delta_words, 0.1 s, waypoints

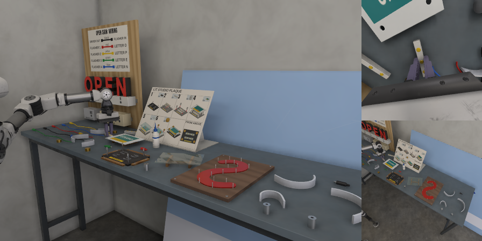R -407 389 1521, 0 100 0, -82 0 -57, 13. Base. Camera 406, 0 21 98, 100 2 0

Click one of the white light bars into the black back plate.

R up 30 ccw 1 close 13
